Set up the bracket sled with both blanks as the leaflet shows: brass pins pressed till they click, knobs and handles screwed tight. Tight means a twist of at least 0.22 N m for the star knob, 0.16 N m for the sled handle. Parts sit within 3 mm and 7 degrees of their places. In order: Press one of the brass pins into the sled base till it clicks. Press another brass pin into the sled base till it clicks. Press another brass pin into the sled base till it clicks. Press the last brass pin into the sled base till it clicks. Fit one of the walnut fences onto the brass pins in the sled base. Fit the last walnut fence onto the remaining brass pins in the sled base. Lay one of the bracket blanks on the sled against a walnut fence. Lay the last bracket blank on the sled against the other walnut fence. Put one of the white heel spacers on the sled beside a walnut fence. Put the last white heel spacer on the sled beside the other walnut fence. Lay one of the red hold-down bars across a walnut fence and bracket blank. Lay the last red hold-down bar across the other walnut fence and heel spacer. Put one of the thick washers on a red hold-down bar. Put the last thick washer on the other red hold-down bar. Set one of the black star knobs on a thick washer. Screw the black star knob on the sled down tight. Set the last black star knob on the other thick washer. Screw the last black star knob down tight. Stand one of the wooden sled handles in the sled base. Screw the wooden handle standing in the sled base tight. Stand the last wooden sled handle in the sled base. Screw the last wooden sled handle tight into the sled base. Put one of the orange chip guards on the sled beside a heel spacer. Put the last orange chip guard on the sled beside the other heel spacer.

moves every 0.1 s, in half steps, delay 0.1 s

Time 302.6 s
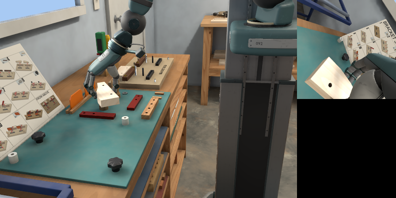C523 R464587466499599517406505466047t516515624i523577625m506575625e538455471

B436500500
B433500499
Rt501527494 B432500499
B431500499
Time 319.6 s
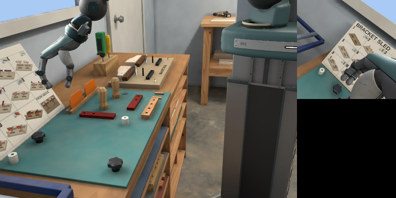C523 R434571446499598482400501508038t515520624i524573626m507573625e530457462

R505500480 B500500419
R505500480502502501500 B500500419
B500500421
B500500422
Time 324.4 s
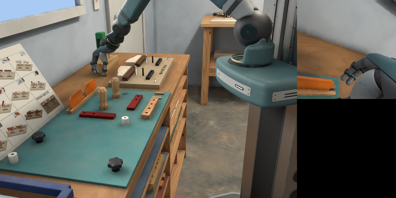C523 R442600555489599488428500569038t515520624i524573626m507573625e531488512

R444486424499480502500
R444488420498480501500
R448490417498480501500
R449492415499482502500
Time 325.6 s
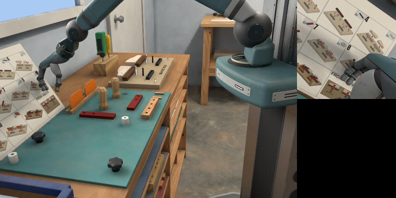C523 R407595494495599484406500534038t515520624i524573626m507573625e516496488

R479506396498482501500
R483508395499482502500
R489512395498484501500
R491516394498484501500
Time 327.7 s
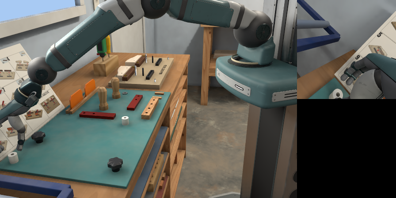C523 R401610421501598483400500495038t515520624i524573626m507573625e508518458

R506500500500500500500
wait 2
R505512503
R505528503
R506534500
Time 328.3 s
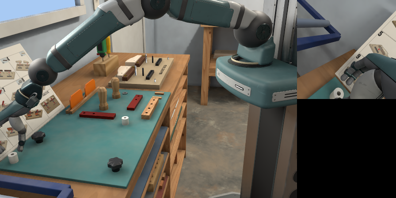C523 R401612421501598483400500495038t515520624i524573626m507573625e508518458

R506528500
R506516500
hold
R504502501
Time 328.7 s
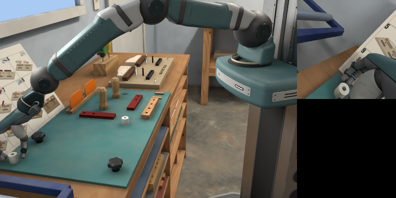C523 R401617421501598483400500495038t515520624i524573626m507573625e507522457

hold
Rt500502500i500496499m500497500
Rt500505500i500493499m500495500
Ri500494500m500495500
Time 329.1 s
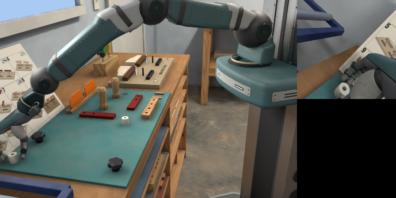C523 R401617421501598483400500495036t515521624i524571625m507572625e507522457

Rt500504500i500496500m500495500
Rt500504500i500496500m500495500
Ri500495500m500495500
Rt500504500m500495500
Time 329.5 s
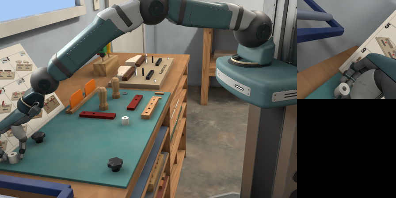C523 R401617421501598483400500495024t515526624i524565625m507566625e507522457

Rt500504500i500495500m500495500
Rt500504500i500495500m500495500
Rt500501500i500499500m500499500
Rt500506499i500498499m500498499
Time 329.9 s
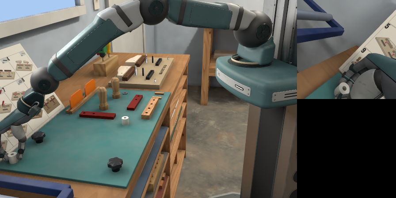C523 R401617421501598483400500495018t515528625i524561626m507562626e507522457

Rt501511497i499497498m499496498
Rt501513496i499495498m499495497
hold
Rt501512497i499493498m500493497
Rt501511497
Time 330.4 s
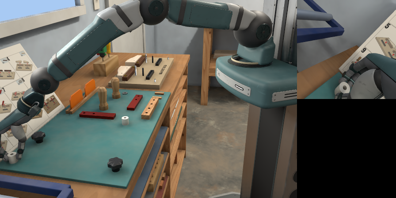C523 R401617421501598483400500495016t515530624i524561625m506561625e507522457

hold
hold
R505478509
R502452522501504502500
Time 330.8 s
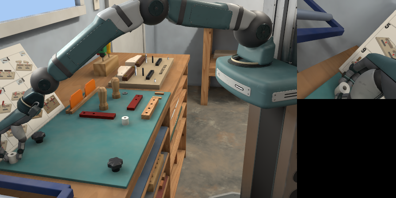C523 R401617421501598483400500495016t515529624i524561625m506561625e507522457

R500446552500508500500
R498456582500512500500
R498468596500514500500
R499474602500516500500
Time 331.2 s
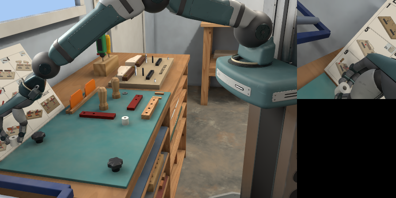C523 R400608429500598483400500499016t515529624i524560625m506561625e508513462

R502478605500516500500
R505478607500514500500
R507480608500514500500
R512480609500516500500
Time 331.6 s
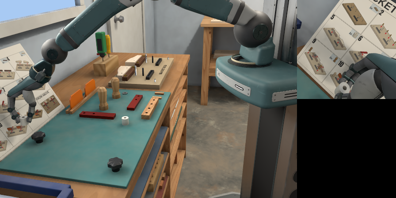C523 R400602453497598483401500512016t515529624i524560625m506561625e510506472

R516480608500516500500
R518482607500516500500
R521486611500516500500
R525488611500516500500
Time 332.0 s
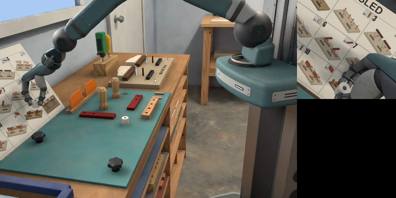C523 R403598476495598483403499525016t515529624i524560625m506561625e513500481

R529490610500516500500
R531490610500516500500
R537494610499516498500
R540496611500516500500
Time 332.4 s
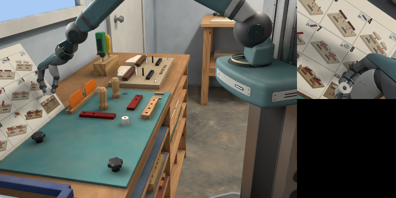C523 R408595498493598484407499537016t515529624i524560625m506561625e517495490

R543498608500516500500
R547500607500516500500t501512497m500495498
R551500608500516500500
R554500605500516500500
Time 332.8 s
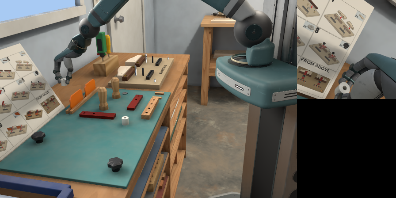C523 R416595519491598485413499548016t515529624i524560625m506561625e521492498

R558500604500516500500
R562502603498518501500
R566500602498518501500
R572500600500516500500
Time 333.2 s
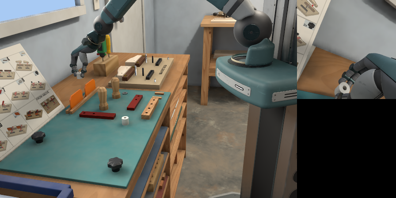C523 R427595539489598486420499560016t515529624i524560625m507561625e526489505

R575502597500516500500
R577502597500518500500
R580504594498518501500
R584506591500518500500
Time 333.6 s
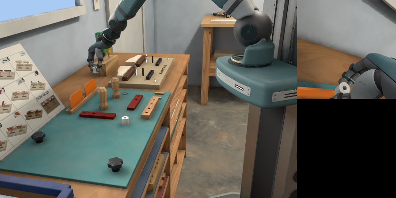C523 R440595555487598488428499569016t515529624i524560625m507561625e533486512

R587506590500516500500
R591508587500518500500
R596510583499518502500
R599512578501518502500
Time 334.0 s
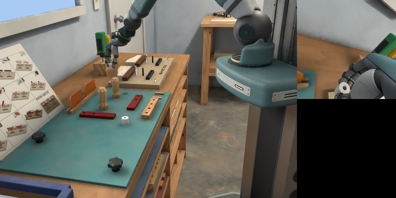C523 R457596573485598490440499580016t515529624i524560625m507561625e539484518

R602512575500518500500
R603514573498518501500
R599514566498516501500
R593512557500514500500
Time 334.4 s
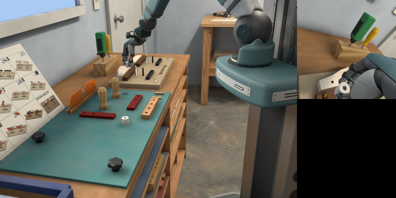C523 R476599586484598492452499588016t515529624i524560625m507561625e546483523

R580510548501512502500
R567508537501508502500
R549506528498504501500
hold
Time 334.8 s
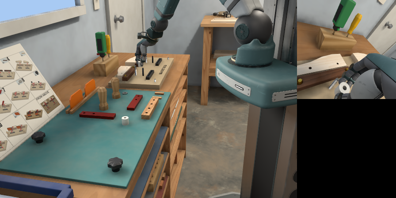C523 R489601594483598495461498592016t515529624i524560625m507561625e551483527

hold
R520500513
hold
R518506514498500501500
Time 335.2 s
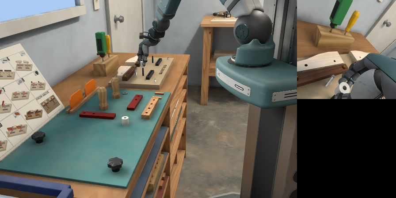C523 R491601595483598494462499592016t515529624i524560625m507561625e551483527

R517512516496500499500
R517512516496500499500
hold
hold
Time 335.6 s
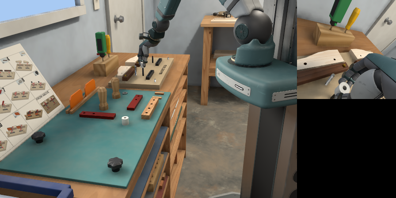C523 R491603595485599493462501593016t515529624i524560625m507561625e551484528

R515500510
R513500511
hold
hold
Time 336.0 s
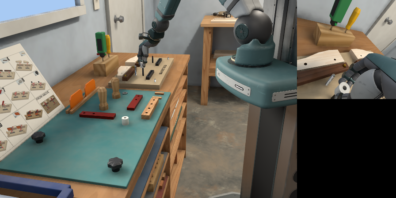C523 R491602595484598493462501593016t515529624i524560625m507561625e551484528

hold
R518502512
R518506512
R517510510
R517512510
R518512512
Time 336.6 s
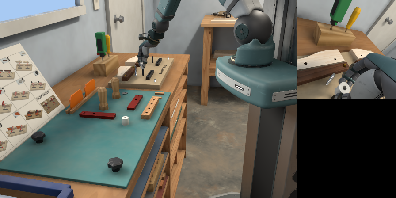C523 R491603595484598493462501593016t515529624i524560625m507561625e550484529

R518512512
R515512510
R515510510
R518510512
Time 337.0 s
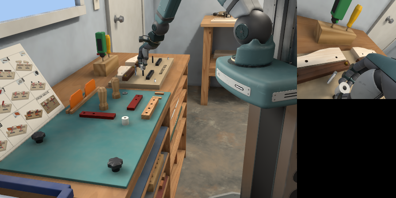C523 R491606595484598492462501593016t515530624i524560625m507561625e549486530

R518512512
R517512510
R517512510498498501500
R518510512
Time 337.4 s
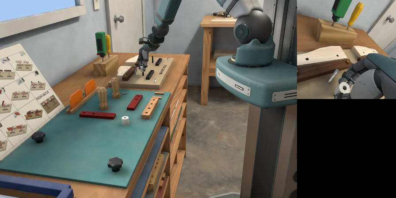C523 R491608595484598493462501593016t515530624i524560625m507561625e549487531

R518510512
R517512510
R517512510
R517512510
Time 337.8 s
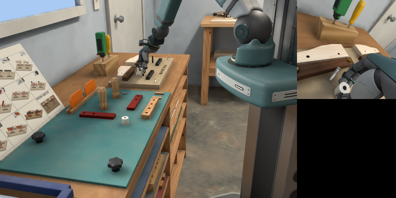C523 R491610595485599492462502593016t515530624i524560625m507561625e548488532

R518510512
R516510512
R515510510
R517508510
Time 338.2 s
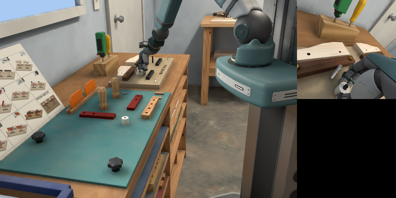C523 R491612595485599492462502593016t515530624i524561625m507561625e547490533

hold
hold
hold
Rt501506498i499496499m500497499
R515500510t500499500i500499500m500499500
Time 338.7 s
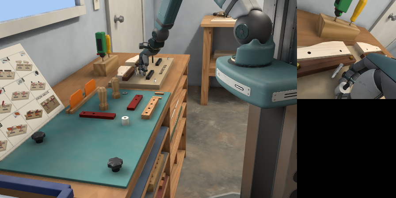C523 R491613595485599492462502593016t515530624i524561625m507561625e547490533

R515498510t500498500i500502500m500502500
Rt500496500i500504500m500504500
R518500512t500495500i500508500m500508500
Ri500508500m500507500
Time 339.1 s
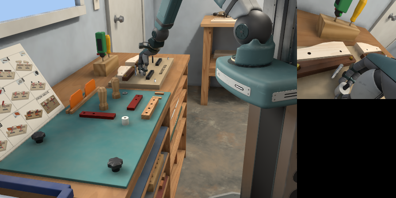C523 R491613595485599492462502593021t515527624i524563625m507564625e547490533

Rt500499500i500505500m500504500
R517498510
R517488510
R515476510
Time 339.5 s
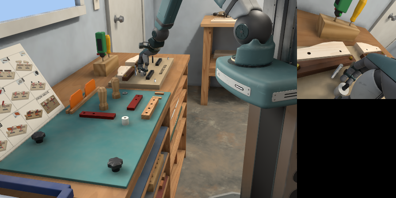C523 R491613595485599492462502593031t515524624i524570625m507570625e547490533

R516468512
R518468512
R518480512
hold
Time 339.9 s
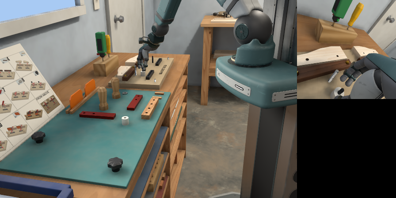C523 R491606595485599492462501593030t515524624i524570625m507570625e549486530

hold
hold
R517466510t500496500i500504500m500504500
R514434506
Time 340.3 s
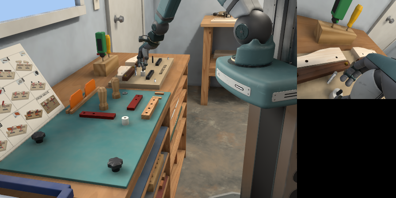C523 R491605595485599492462502593030t515524624i524570625m507570625e550486530

R502428485499494502500
R485440461498488501500
R473460439498482501500
R467478426499480502500
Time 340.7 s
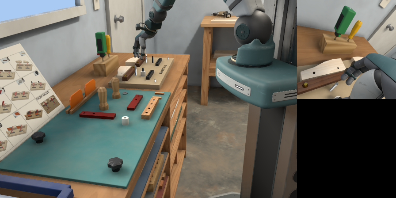C523 R486590588485599491457502590038t515521624i524574625m507574625e553478521

R467490420499480502500
R471496419498478501500
R472500416498478501500
R474500416499478502500
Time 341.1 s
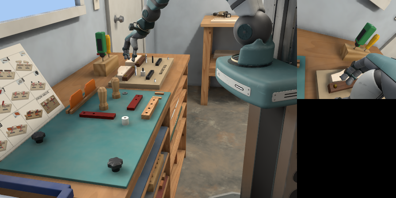C523 R477588568487599490444501583038t515521624i524574625m507574625e552473512

R478502413499478502500
R481500410498478501500
R487502408498478501500
R489502408498478501500
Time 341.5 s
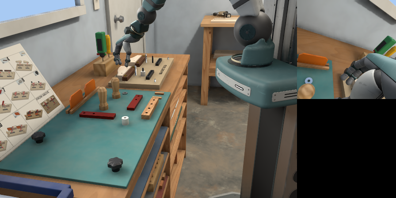C523 R470588547489599488431501573038t515521624i524574625m507574625e551471504

R493500407498478501500
R497500407499478502500
R501504406498478501500
R505508405498478501500
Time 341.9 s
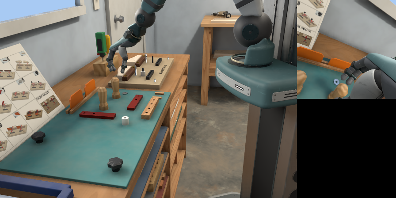C523 R467588527490599487422500562038t515521624i524574625m507574625e552468496

R510514404498476501500
R515520406498476501500
R518530408498478501500
R521538411498478501500
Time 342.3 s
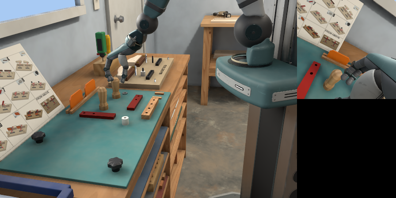C523 R469591505493599485412501548038t515521624i524574625m507574625e552467489

R524548416498478501500
R528556422498480501500
R527556432498482501500
R524550444498484501500
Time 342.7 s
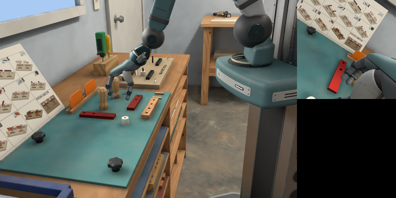C523 R474602484495599484405500532038t515521624i524574625m507574625e546469484

R521540457498488501500
R518530468498492501500
R512516482
R505506496498498501500
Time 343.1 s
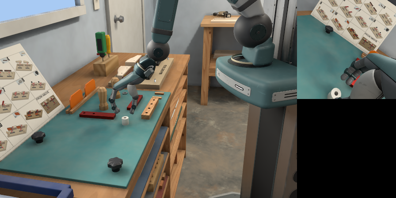C523 R477610474496599483403500524038t515521624i524574625m507574625e539474481

hold
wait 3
R500500508
R499502511500500500500
hold
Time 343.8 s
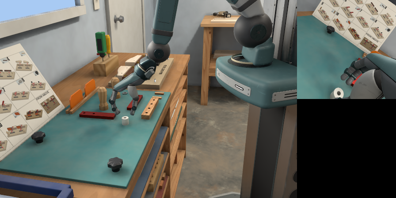C523 R477610474496598483403500524038t515521624i524574625m507574625e538474480

hold
hold
R502518508
R502534506
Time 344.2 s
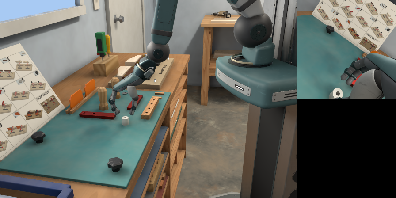C523 R477610474496598483403500524038t515521624i524574625m507574625e538474480

R502536506
R502528506501500502500
R502514506
R502506506
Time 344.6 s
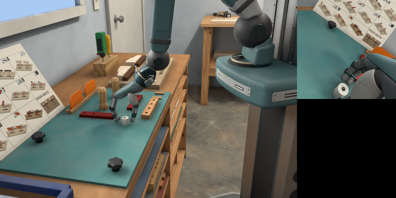C523 R477617474496598483403500524038t515521624i524574625m507574625e531479480

hold
hold
Rt500505500i500495500m500495500
hold
Rt500505500i500495500m500495500
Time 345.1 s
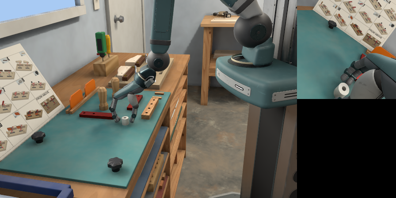C523 R477617474496598483403500524034t515523624i524571625m507572626e531480480

Rt500504500i500495500m500494500
Rt500503500i500495500m500495500
Rt500503500i500495500m500494500
Rt500503500i500494500m500494500
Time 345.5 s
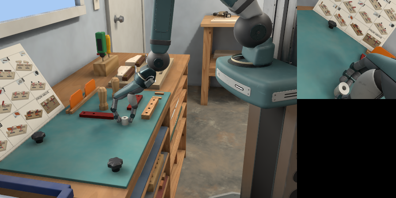C523 R477617474496598483403500524023t515527624i524565626m507565626e531480480

Rt500504500i500494500m500494500
Rt500499500i500494500m500494500
Rt500503499i499499499m499498499
Rt501508498i499498499m499498498
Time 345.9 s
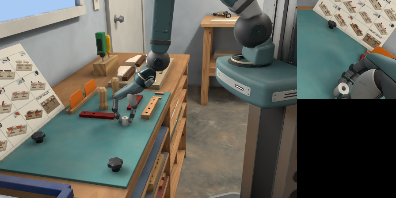C523 R477617474496598483403500524018t515527625i525560626m507560626e531480480

Rt501514496i499497498m499497497
hold
Rt501512497i499494498m500495498
Ri499493498m500494498
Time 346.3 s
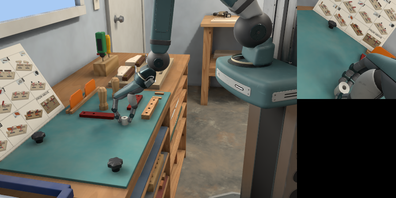C523 R477617474496598483403500524016t515530624i524562625m506560625e531480480

Rt501510498
hold
R504494505
R504466505
